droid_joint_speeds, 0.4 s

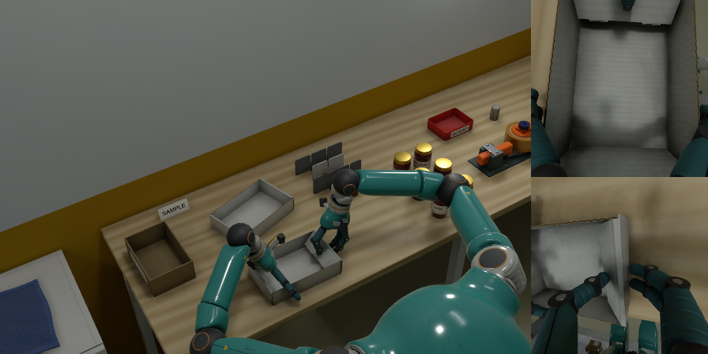R joints 100 54 -55 98 91 -87 161, 530 -64 40, 2 27 -96, -8 -96 -27, 26, tips 0 -22 145, 12 21 146, -12 21 147. L joints 86 53 -41 93 -88 86 -130, 545 82 17, -4 -46 -89, -100 7 1, 126, tips 0 103 125, 12 -103 128, -12 -103 128. Torso joints 361. Camera -514 709 1444, 66 -37 -65, -54 -84 -6

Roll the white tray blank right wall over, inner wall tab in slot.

[0.10, -0.11, -0.11, -0.08, -0.07, -0.15, 0.06, 0.79, 0.000, 0.000, 0.000, 0.000, 0.000, 0.000, 0.000, 0.000, 0.000, 0.00, 0.00, 0.00, 0.00, 0.00, 0.00, 0.00, 0.00, 0.000, 0.000, 0.000, 0.000, 0.000, 0.000, 0.000, 0.002, 0.002, 0.000]
